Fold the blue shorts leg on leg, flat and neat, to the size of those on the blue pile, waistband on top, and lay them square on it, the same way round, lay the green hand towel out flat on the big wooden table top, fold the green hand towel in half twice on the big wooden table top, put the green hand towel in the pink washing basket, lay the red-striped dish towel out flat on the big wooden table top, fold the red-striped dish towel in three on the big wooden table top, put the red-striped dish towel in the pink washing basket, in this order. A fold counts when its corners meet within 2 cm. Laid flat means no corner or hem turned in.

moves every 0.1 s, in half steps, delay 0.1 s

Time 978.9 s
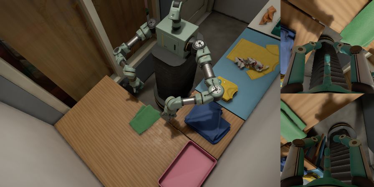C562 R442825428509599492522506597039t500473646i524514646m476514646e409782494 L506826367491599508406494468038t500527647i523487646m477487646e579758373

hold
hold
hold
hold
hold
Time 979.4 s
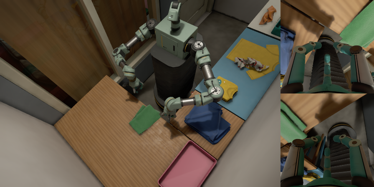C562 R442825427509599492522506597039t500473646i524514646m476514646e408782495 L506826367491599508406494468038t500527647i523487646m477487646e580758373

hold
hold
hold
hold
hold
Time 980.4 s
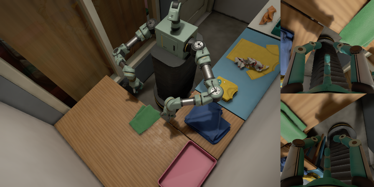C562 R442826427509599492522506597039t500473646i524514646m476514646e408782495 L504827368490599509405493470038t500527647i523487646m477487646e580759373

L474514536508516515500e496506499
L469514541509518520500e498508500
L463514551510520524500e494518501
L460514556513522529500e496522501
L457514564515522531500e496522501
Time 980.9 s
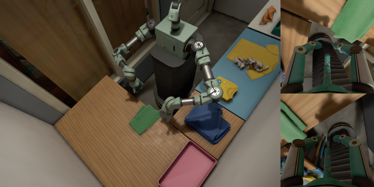C562 R442826427509599492522505597039t500473646i524514646m476514646e408781495 L497830377478596517403481482038t500527647i523487646m477487646e580761373

L454514569514520535500e496524501
L451508575516520539500e496524501
L449502577517518541500e500524502
L448498578519514544500e502524502
L447490576519510546500e497530504
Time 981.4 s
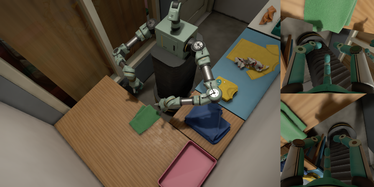C562 R442826427509599492522506597039t500473646i524514646m476514646e408782495 L486833392457584533410457493038t500527647i523487646m477487646e580766374

L449486575518506548500e501530504
L450480571516502549500e505532505
L453476563516494549500e503534507
L455472553516488547500e503534507
L460470542515482545500e503530507
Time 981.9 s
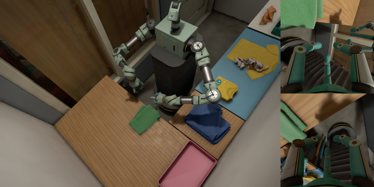C562 R442826427509599492522506597039t500473646i524514646m476514646e408782495 L475829406435562543428432489038t500527647i523487646m477487646e580771374

L464472531513478543500e505532507
L470476519510472538500
L477482506508468534500
L482488497505462529500e506540511
L490494486502460523500e508538512
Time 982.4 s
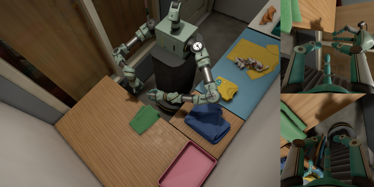C562 R442826427509599492522506597039t500473646i524514646m476514646e408782495 L467823411411533533458414470038t500527647i523487646m477487646e582778376

L500504478499456516500e506534511
L509514473498456510500e508534512
L519524469495456503500e508532512
L528530468492456499500
L534536467489456492500
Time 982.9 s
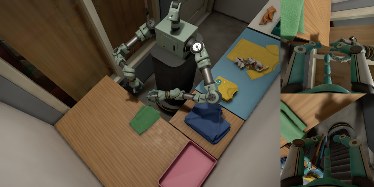C562 R442826427509599492522506597039t500473646i524514646m476514646e408782495 L467826404403524502477411461038t500527647i523487646m477487646e585785379

L542540469488460488500
L545544471487462484500
L551544476487466480500
L554544481488468478500
L555540485486474475500
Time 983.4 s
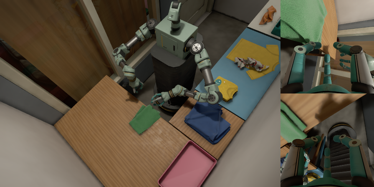C562 R442826427509599492522506597039t500473646i524514646m476514646e408782495 L477835397410533472479410463038t500527647i523487646m477487646e586790381

L555538487486476475500
L552534493488480476500
L548530494488484478500
L543526497489486480500
L539520498489490482500
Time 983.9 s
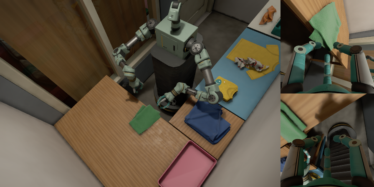C562 R442826427509599492522506597039t500473646i524514646m476514646e408782495 L489844394422544455468411467038t500527647i523487646m477487646e588793383

L535518500493490483500
L526512500494494487500
L520508501496496489500
L512504502497498493500
Le492496497
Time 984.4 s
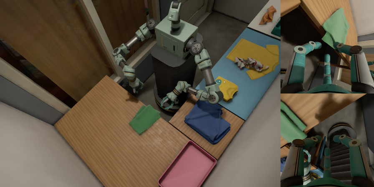C562 R442826427509599492522506597039t500473646i524514646m476514646e408782495 L496848393430550449461413470038t500527647i523487646m477487646e589795384

hold
hold
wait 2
L497496504
L495496505 B500500503
L491496507500502500500 B500500506
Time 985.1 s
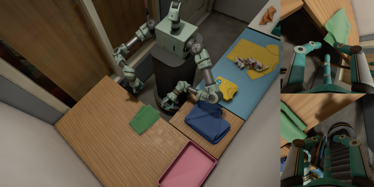C562 R442826427509599492522506597039t500473646i524514646m476514646e408782494 L496848393431550448460414470038t500527647i523487646m477487646e589794384

L485498508500504500500 B500500509
L478498509500506500500 B500500512
L474498510500508500500 B500500515
L469496513500508500500 B500500518
L465496514498508500500 B500500519
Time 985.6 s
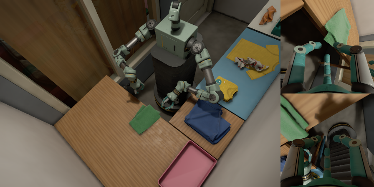C562 R445826424510599493518506598039t500473646i524514646m476514646e409782489 L496848393431550448460414470038t500527647i523487646m477487646e591795385

L461496516500510500500 B500500521
L459498515500510500500 B500500523
L457498515500512500500 B500500524
L457498517500512500500 B500500524
L457496517500512500500 B500500524
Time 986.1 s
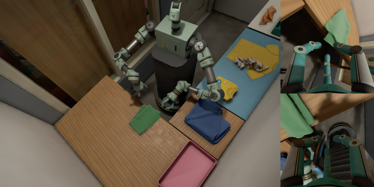C562 R452826417510599493510506599039t500473646i524514646m476514646e411782479 L497848393431550448460414470038t500527647i523487646m477487646e593796389

L459496517500510500500 B500500523
L459496515500510500500e461496489 B500500522
L461498514500510500500e463496490 B500500521
L465498512500510500500e467494490 B500500519
L469498513500508500500e471498491 B500500517
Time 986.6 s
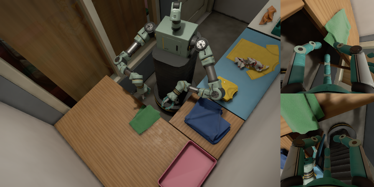C562 R460826411511599494502506600039t500473646i524514646m476514646e414782469 L496848393431550448460414469038t500527647i523487646m477487646e595796392

L474496512500508500500 B500500514
L478496510 B500500511
L485496506498504500500 B500500508
L491496505 B500500505
L495498503
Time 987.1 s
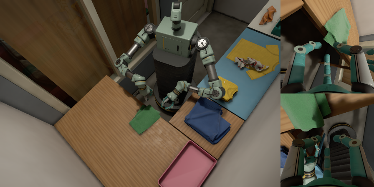C562 R464826408511599495498506600039t500473646i524514646m476514646e415782465 L496848393431550448460414470038t500527647i523487646m477487646e595796393

hold
hold
hold
hold
Re496486497
Re495474495
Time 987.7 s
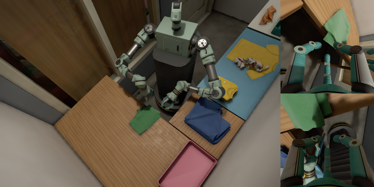C562 R464826408511599495498505600039t500473646i524514646m476514646e415781465 L496848393431550448460413470038t500527647i523487646m477487646e595796393

Rt500496500i503502500m497502500e490468498
R502498502498506500500 L502496500
R501498504494512497500 L502494498
R503500505491518494500 L505492497500502500500
R505502505487526492500 L505490497500504500500
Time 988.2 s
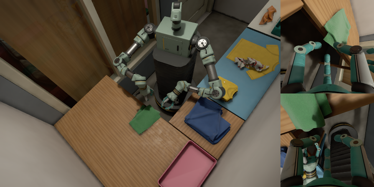C562 R464826408512599491504508600046t500469646i527516646m474516646e412778466 L496848392431550448460413470038t500527647i523487646m477487646e596795393

R509504506485532491500 L507490495500504498500
R509504506483536491500 L507488495500504498500
R511504504484538489500 L507488493500504498500
R511506504482540489500 L507488493
R511508504482540489500 L508488491502504498500
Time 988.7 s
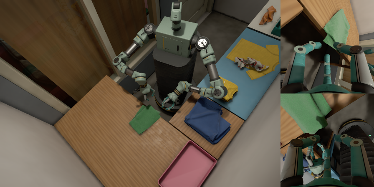C562 R466827408515596476531518593046t500469646i527516646m473516646e410783472 L498846391430551450458414471038t500527647i523487646m477487646e598792392

R511510504482540489500 L509488493502504498500
R512510502484540489500 L510486491
R512510502484540489500 L508488491500504500500
R512510500481540491500 L506488491500504500500
R514510500481540491500 L506488491500506498500
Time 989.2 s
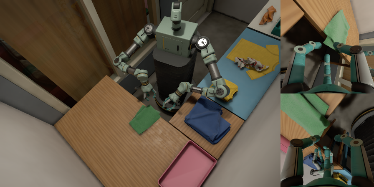C562 R469830407512591460559526577046t500469646i527516646m473516646e409789476 L499844389429552453457415472038t500527647i523487646m477487646e601787391

R514512500481540491500 L508488491
R516512501482538489500 L508488491500504498500
R514514500482538489500 L508488491502504500500
R514514500482540489500 L508488491502504500500
R514514500483540491500 L508488491500504498500
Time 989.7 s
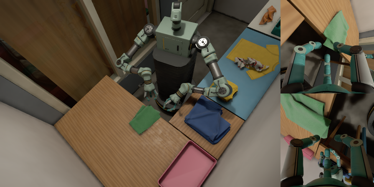C562 R471833406505583445580529552046t500469646i527516646m473516646e413798478 L501842386428553456455415472038t500527647i523487646m477487646e604783390

R516514499483540491500 L506488491500504498500
R516516499481540491500e540556503 L506488491500504498500
R516516499482540489500e546560506 L506488491500504500500
R516516499482540489500 L506488491500504500500
R515514496482540489500 L508488491500504498500
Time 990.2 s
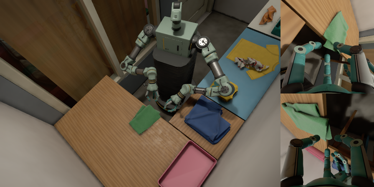C562 R475836405493576435594527521046t500469646i527516646m473516646e421810479 L502840384427554458454416473038t500527647i523487646m477487646e606779390

R515516496480538488500 L508488491502504498500
R515518496478534484500 L506488491500504498500
R514518498477528480500 L506488491500504498500
R514520498474524475500 L505488493500504498500
R515520496472524475500 L506488491
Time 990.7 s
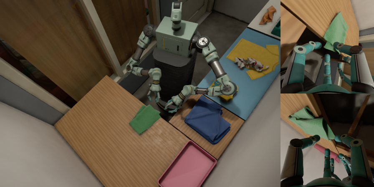C562 R478840404485566427599516494046t500469646i527516646m473516646e430821483 L504838381426555460451416474038t500527647i523487646m477487646e608775390

R515522494472524475500 L504488490502504500500
R517522495472522475500 L504488490
R517524495472522473500 L504488489500504498500
R517526493470522473500 L506490491
R517528493470522473500 L504488489500502498500
